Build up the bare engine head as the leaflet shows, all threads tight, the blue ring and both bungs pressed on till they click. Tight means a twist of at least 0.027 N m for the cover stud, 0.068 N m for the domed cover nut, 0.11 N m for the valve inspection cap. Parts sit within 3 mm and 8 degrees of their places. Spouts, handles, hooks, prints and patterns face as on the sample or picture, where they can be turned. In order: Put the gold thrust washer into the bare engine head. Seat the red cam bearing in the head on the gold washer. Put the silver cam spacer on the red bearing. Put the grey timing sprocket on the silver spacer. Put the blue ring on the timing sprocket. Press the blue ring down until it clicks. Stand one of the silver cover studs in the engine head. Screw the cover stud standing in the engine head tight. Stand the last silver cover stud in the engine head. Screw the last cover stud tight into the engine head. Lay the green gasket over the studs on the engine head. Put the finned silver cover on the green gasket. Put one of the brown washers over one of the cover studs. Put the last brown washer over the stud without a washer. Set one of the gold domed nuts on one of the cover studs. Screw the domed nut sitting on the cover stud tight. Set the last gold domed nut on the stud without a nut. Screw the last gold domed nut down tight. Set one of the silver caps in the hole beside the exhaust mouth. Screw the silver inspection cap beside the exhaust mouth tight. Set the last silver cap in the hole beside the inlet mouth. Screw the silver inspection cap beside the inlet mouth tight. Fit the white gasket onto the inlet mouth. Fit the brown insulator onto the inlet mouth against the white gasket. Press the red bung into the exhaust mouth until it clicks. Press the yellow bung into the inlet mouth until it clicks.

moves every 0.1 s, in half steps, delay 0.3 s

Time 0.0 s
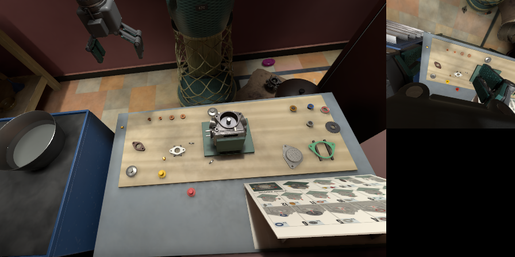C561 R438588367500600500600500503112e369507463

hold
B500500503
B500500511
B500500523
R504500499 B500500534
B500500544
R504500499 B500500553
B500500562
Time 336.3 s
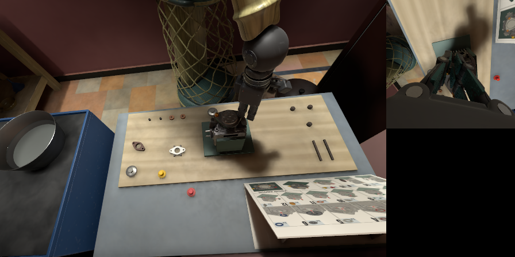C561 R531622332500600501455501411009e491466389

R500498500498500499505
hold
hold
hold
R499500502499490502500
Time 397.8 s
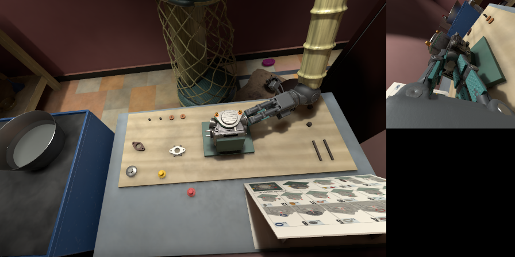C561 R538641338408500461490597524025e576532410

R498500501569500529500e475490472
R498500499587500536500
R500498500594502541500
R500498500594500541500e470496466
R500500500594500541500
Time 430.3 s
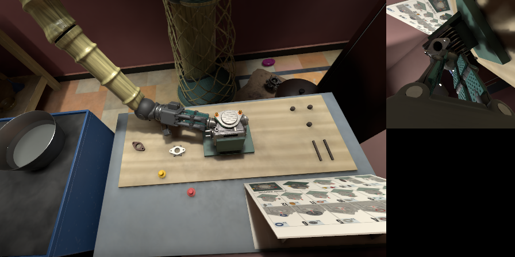C561 R495642337595501470523561576024e390537390

R502498501422500525500e451538525
R499498502406500528500e453540526
R499498502399500530500
R502500501399500532500
R502498501399500532500
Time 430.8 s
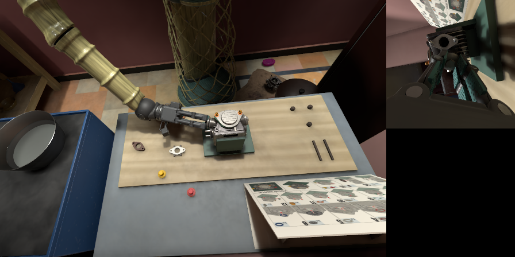C561 R495642337595500470512591539024e385542393

R499498502399500530500
R500498500399500530500
R500500500399500532500
R502500501399500532500
R501500502399500530500
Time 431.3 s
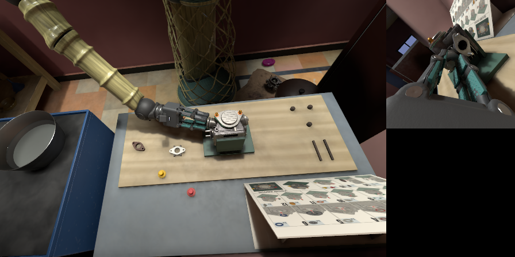C561 R495642337595500470484584448024e378547397

R499500502399500530500
R500498500399500532500
R502498501399500532500
R502498501399500530500
R499500502399500530500
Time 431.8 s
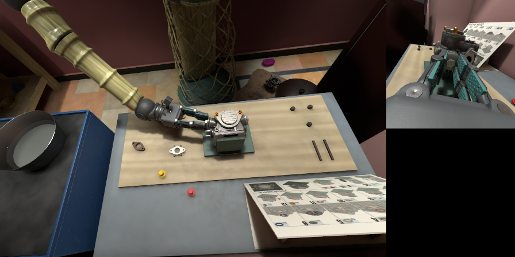C561 R495642337595500470470499405024e374552400

R499500502399500532500
R502500501399500532500
R502498501399500532500
R500500500408500529500
R499498502429500523500
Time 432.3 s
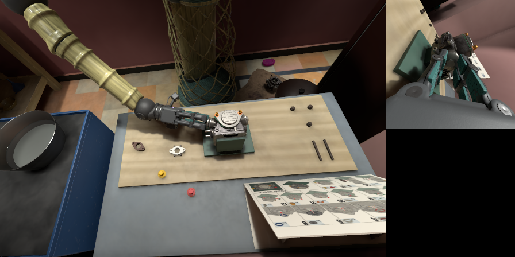C561 R495642337595501470485416449024e370556403

R501500502452500515500
R502498501477500506500
hold
hold
R502500501500500500485
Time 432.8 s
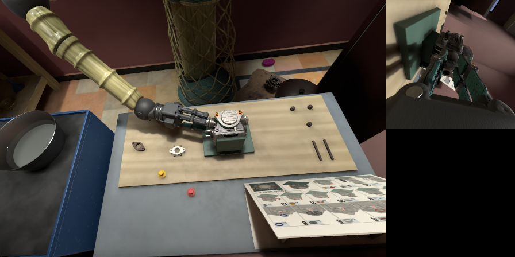C561 R495642337595501470505401512024e368560406

hold
hold
hold
R499500502500500500495
R499500502500500500495
R499500502504500501500
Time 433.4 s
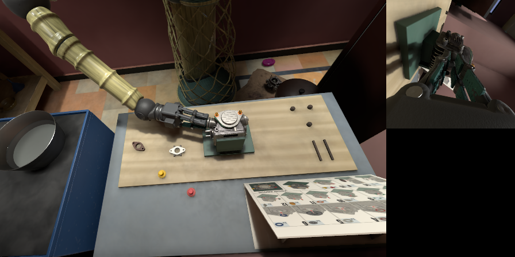C561 R495642337595500470504401513013e368560406

R501500502520500496500
R501500502543500488500
R501500502569498479500
R501500502590500472500
R501500502601500470500
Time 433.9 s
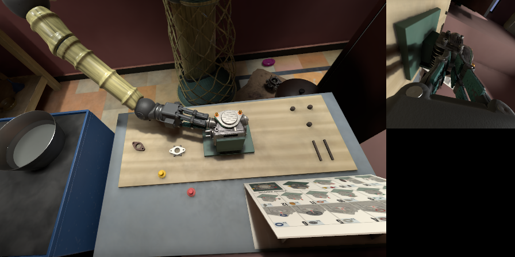C561 R495642337595501470503400507013e368560406

R501500502603500468500
R501500502601500468500
R502500501601500468500
R502500501601498470500
R502500501603498470500
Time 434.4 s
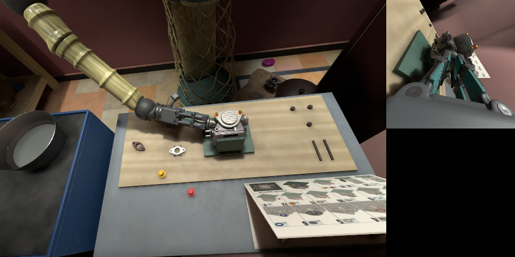C561 R495642337595501470480428433013e371556403

R501500502603500468500
R501500502601500470500
R500500500601500470500
R502500501601500470500
R502500501601500470500
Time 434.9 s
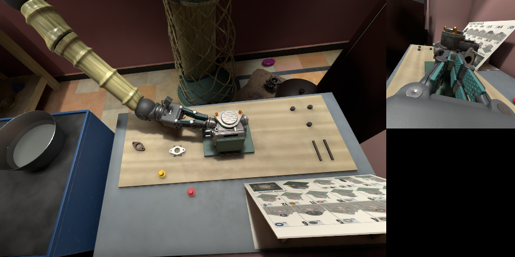C561 R495642337595501470471521407013e375551400

R502500501601500470500
R502500501601500468500e531474480
R502500501603500468500
R502500501601500470500
R501500502601500470500e535476481
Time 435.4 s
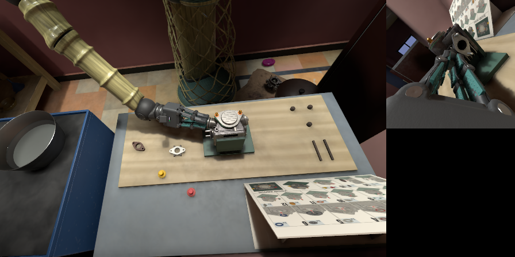C561 R495642337595501470489593466013e379546396

R501500502598498471500e571450465
R502500501582498476500e565454469
R502500501559500484500
R499500502532500491500
R500500500
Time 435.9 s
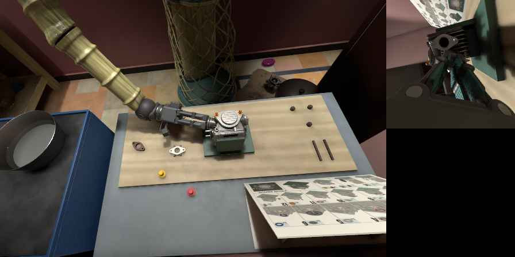C561 R495642337595500470518581556013e390538390

hold
R499500502500500500500
hold
R500500500500500500512
hold
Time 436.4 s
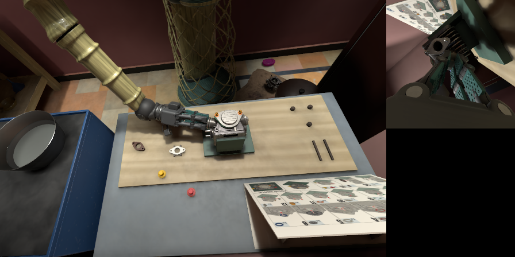C561 R495642337596500470523560576012e394535388

hold
hold
R501498502495500503500
R501498502477500508500
R502498501454500513500
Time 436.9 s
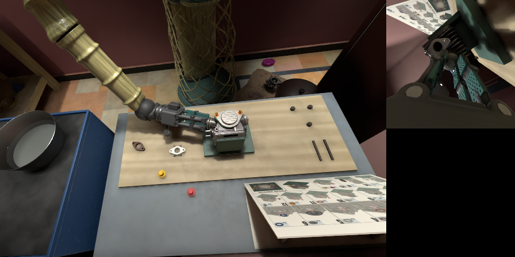C561 R495642337595500470523560576025e394536388

R502500501429500521500e449534524
R501500502410500529500e417562542
R498498501401500531500
R498498499399500530500
R506500500399500532500
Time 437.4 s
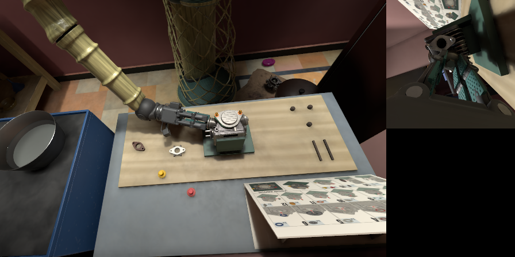C561 R495642337595500470516583553025e389539391

R506498502399500532500
R501496502399500532500
R499498502399500532500
R498502499399500530500
R500502500399498530500
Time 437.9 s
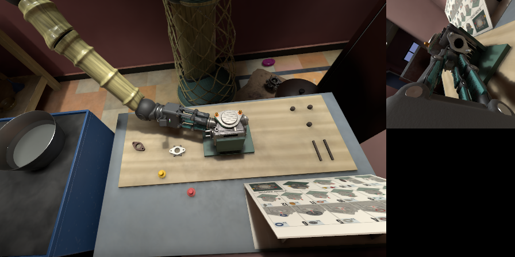C561 R495642337595501470488592463025e379546396

R502498501399498530500
R501498502399500532500
R500498500399500530500
R500498500399500530500
R502498501399500530500
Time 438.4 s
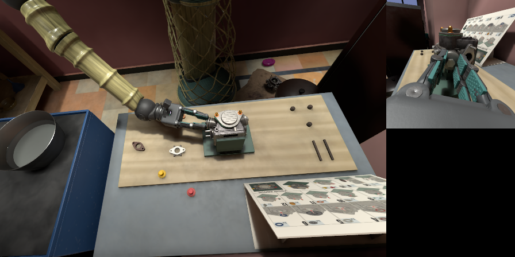C561 R495642337596501471471516406025e375551399

R501500502399500532500
R499498502399500532500
R499500502399500530500
R502500501404500530500
R502500501422500525500
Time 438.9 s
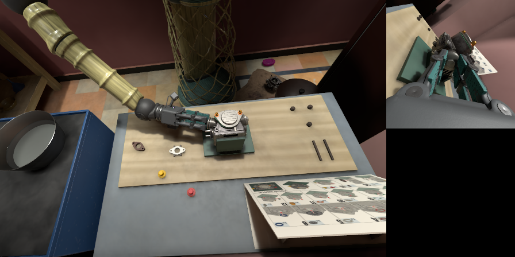C561 R495642337596501471481426436025e371556403

R502498501442500518500
R499498502471500508500
R501498502491500502500
R502500501
hold
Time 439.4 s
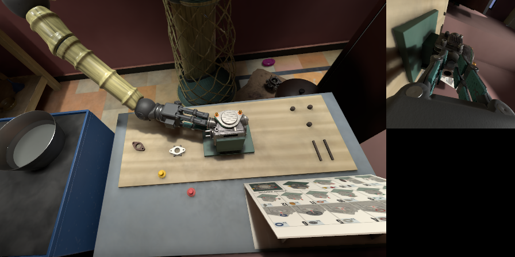C561 R495642337595501470503400508025e368560406

R502500501500500500484
hold
hold
hold
R499500502504500499500
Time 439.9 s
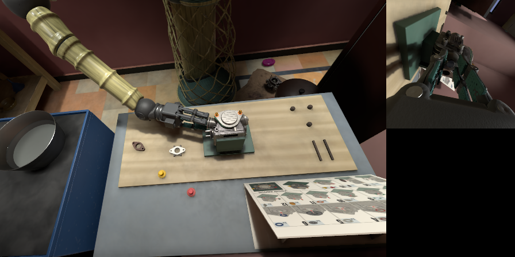C561 R495642337595500470504401512020e368560406

R499500502525500493494
R499500502548500485500
R499500502573500478500
R502500501594500472500
R502500501601500470500
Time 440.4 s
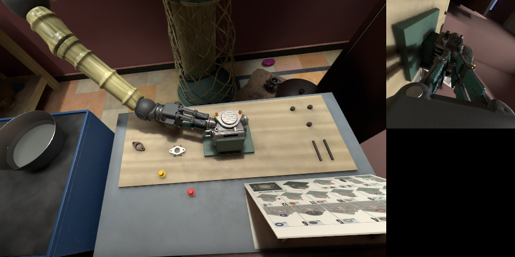C561 R495642337595500470502400504014e368560405

R502500501601498470500
R499500502601500470500
R499500502601500470500
R499500502601500470500
R499500502601500468500
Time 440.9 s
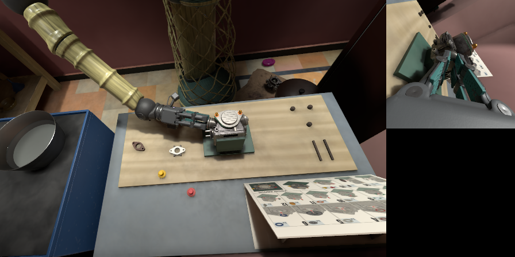C561 R495642337596501470479432430013e371555402

R501500502601500468500
R502500501601500470500
R500500500601498470500
R499500502601500470500
R499500502601500470500
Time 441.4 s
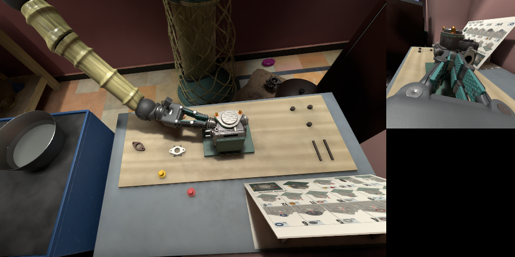C561 R495642337595500470471526408013e375551399

R499500502601500470500
R501500502603500468500e533474479
R501500502605500469500e573442459
R502500501605498469500e589436453
R502500501601498470500e563456471
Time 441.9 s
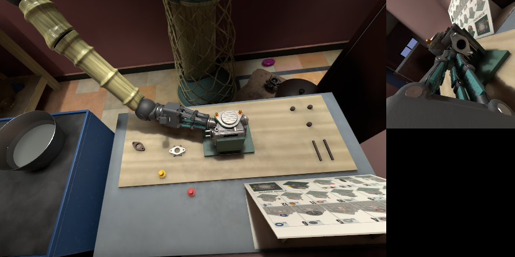C561 R495642337596500470490595470013e380546396

R500500500592500473500
R500500500575500479504
R500500500555500485500
R499500502528500492500
hold
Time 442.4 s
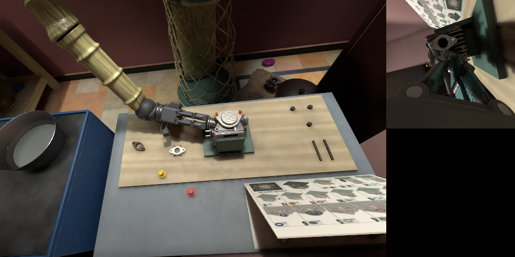C561 R495642337595500470518578559013e395535388

hold
hold
hold
R502500501500500500512
hold
hold
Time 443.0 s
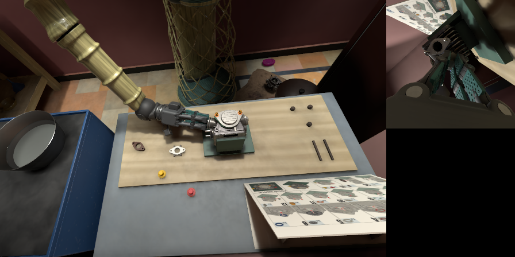C561 R495642337595501470524560577013e395535388

hold
R501498502493500502500
R501498502474500509500
R500498500451500517500
R500498500427498522500e498502501
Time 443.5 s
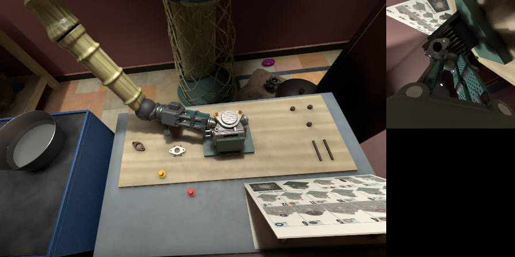C561 R495642337595501470524560577025e395535388

R502500501410498528500
R502500501404500530500
R499498502402500529500
R499500502404500530500
R502500501404500530500
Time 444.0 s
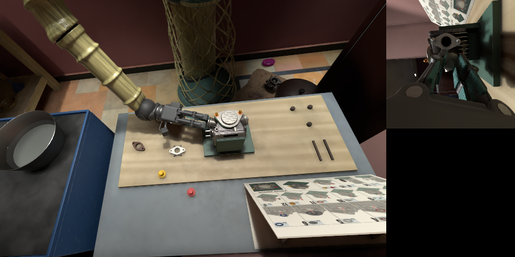C561 R495642337596501471507596527025e394536389

R502500501404500530500e491508503
R500498500401500531500
R500498500401500531500
R499500502402500529500
R502498501404500530500
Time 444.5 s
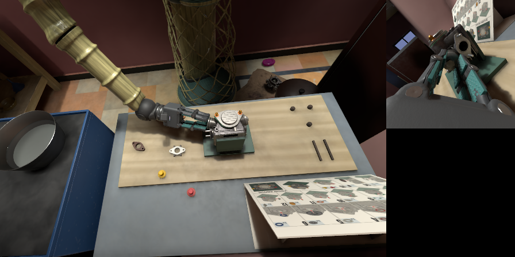C561 R495642337596501471481578441025e390538390

R500500500403500532500
R501498502401500531500e488508507
R501500502402500529500
R502498501404500530500
R500500500403500532500
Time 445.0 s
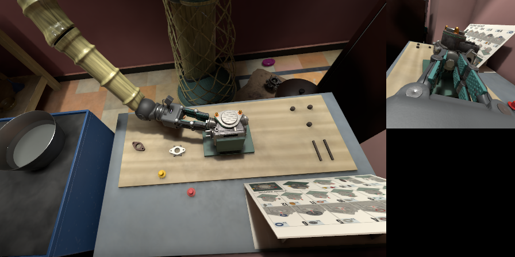C561 R495642337595501470470493405025e385541393

R500498500410500528500
R499500502429500523500
R502498501454500515500
R502498501479500506500
hold
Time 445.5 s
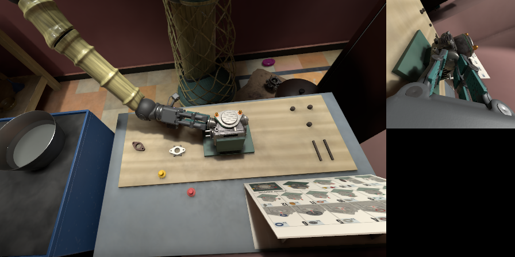C561 R495642337595500470484417446025e381545395

hold
R499500502500500500484
hold
hold
R502500501
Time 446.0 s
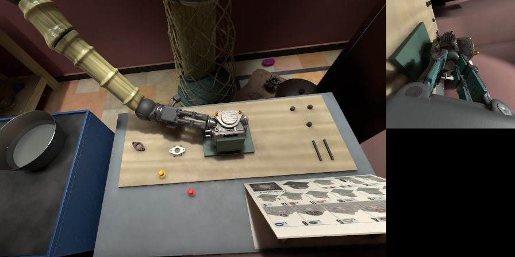C561 R495642337595500470488410459024e380546396

R502500501502498501500
R502500501520500496495
R502500501541500487504
R502500501566500480500
R502500501587500474500e520484487
R502500501596500470500
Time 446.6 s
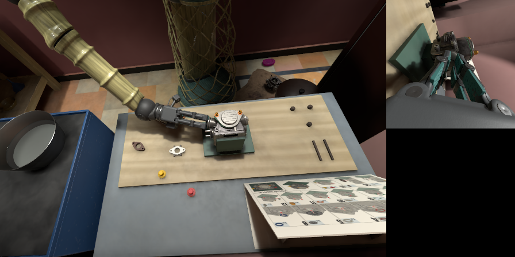C561 R495642337596501470486412454013e380546396

R502500501596500470500
R502500501598500471500
R502500501598500471500
R502500501598500471500
R502500501596500470500e519484491
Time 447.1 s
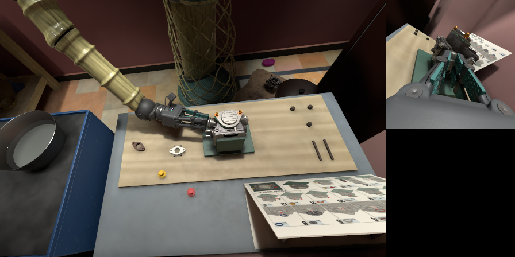C561 R495642337596500470471475408013e384542393

R502500501596500470500
R502500501598500471500
R502500501598500471500
R502500501596500470500
R502500501598500471500e519486491
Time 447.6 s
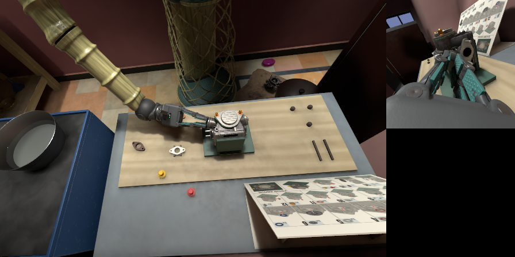C561 R495642337596500471477565427012e389539391

R502500501598500471500
R502500501598500471500
R502500501596500470500
R502500501594500472500
R502500501576500477500e514490494
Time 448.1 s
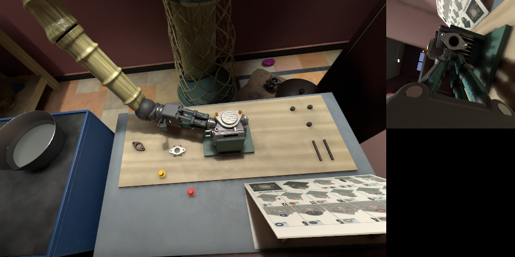C561 R495642337596501471502599510012e393536389

R502500501555500483500
R502500501529500492500
hold
hold
R502500501500500500512
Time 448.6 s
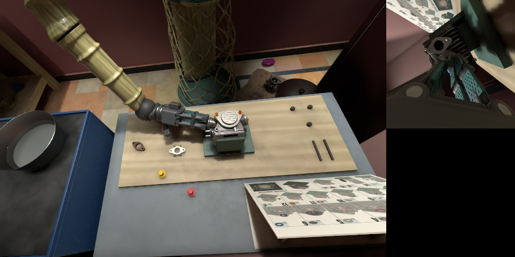C561 R495642337596500471523563574012e396535388

hold
hold
hold
R500498500495500503500
R499498502475500507500
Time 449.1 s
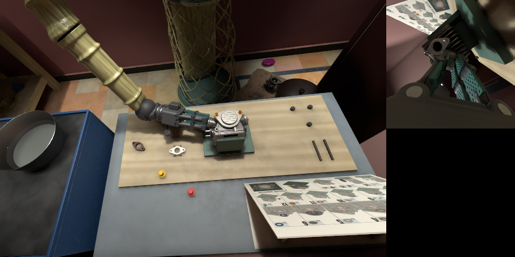C561 R495642337596500471524559577024e396535388

R501498502452500515500e481508509
R503500503424500523500e437540529
R501500502404500530500e399570551
R498498499399500532500e417564546
R498498499399500532500
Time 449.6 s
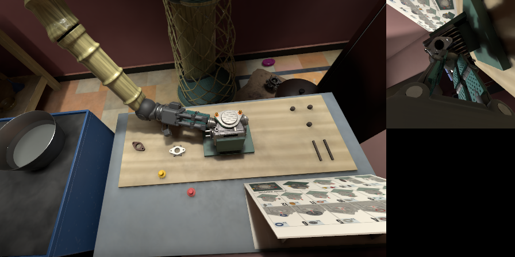C561 R495642337596501470519574564025e394535388

R504498501399500532500
R504498501397500530500
R499498502399500530500
R499498502399500532500
R500500500399500532500
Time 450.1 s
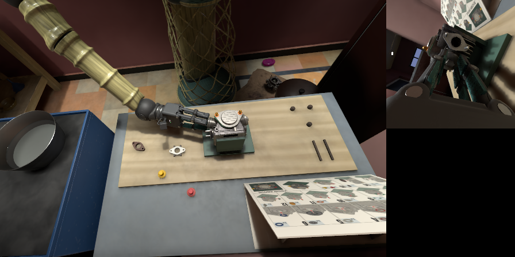C561 R496642336595501470492597478025e378548397

R502502501399498530500
R502498501399498530500
R501498502399500532500
R499498502399500532500
R499500502399500530500
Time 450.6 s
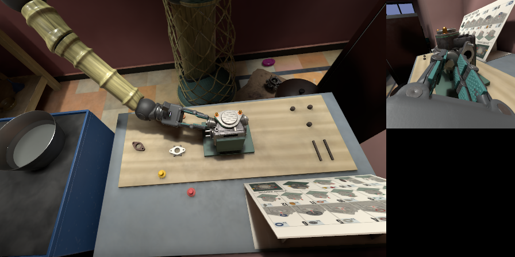C561 R495642336596500471472533410025e374553400

R502500501399500530500
R502500501399500530500
R502498501399500530500
R499500502399500530500
R499500502405500530500
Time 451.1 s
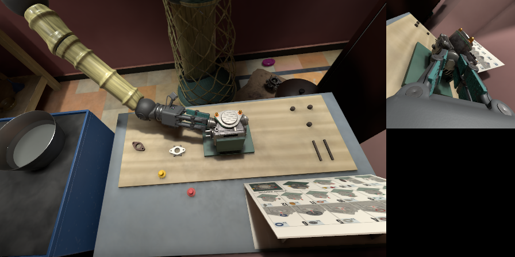C561 R495642337596501470477439424025e370558404

R502498501424500523500
R502498501449500516500
R500500500475500507500
R499500502493500502500
hold
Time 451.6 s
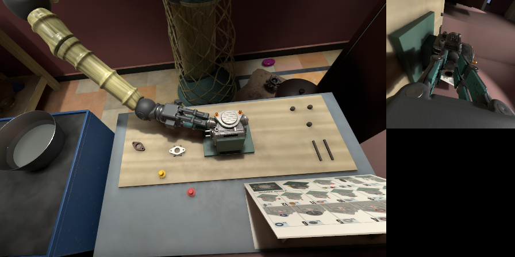C561 R495642337596501471501400500025e367562407

hold
R502500501500500500484
hold
hold
hold
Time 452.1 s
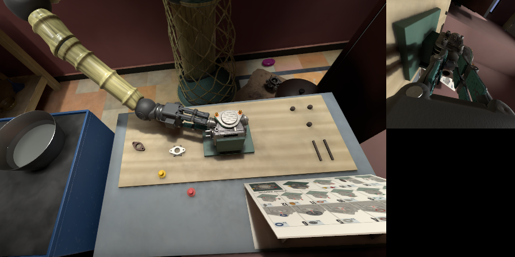C561 R495642337596501470504401511025e366563407

hold
R502500501500500500495
R502500501500500500504
hold
hold
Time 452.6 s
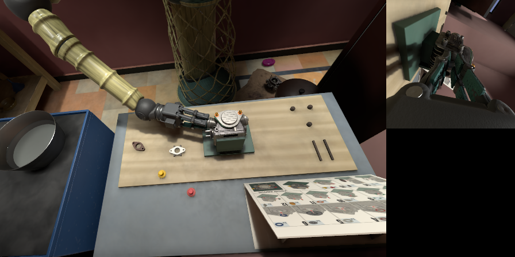C561 R495642337596501470504401511013e367563407

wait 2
R502500501523500494500
R502500501546500487500
R502500501569500479500
R502500501590500472500
R502500501598500471500
R502500501601500470500
R502500501601500470500
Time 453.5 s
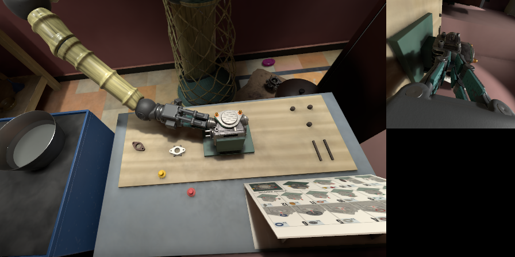C561 R495642337596501470494402480012e368561406

R502500501599500469500
R502500501599500469500
R502500501601500470500
R502500501601500470500
R502500501598500471500
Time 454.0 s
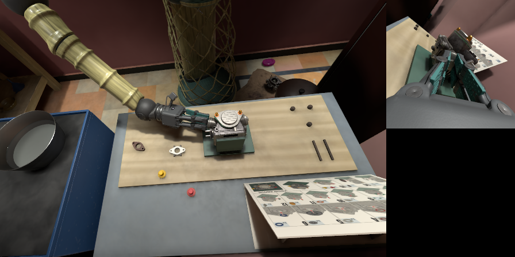C561 R495642337596500470473462412013e371556403

R502500501598500471500
R502500501599500469500
R502500501599500469500
R502500501601500470500
R502500501601500470500
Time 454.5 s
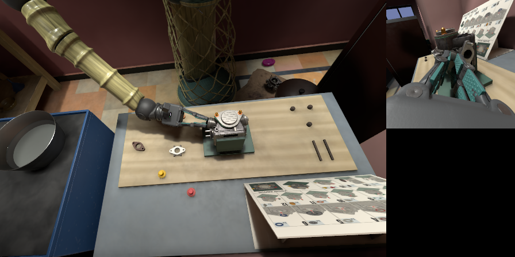C561 R496642337595501470475556421013e375551399

R502500501599500469500
R502500501599500469500
R502500501596498470500
R502500501578498475500
R502500501557500484500
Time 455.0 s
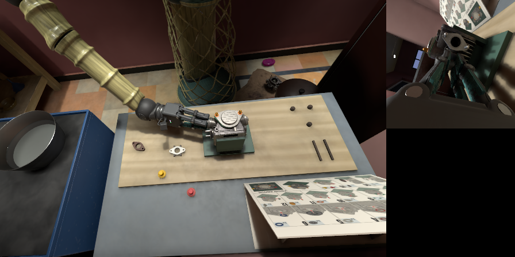C561 R496642337595500470500600501013e379547396

R502500501531500493500
hold
hold
R502500501500500500513
hold
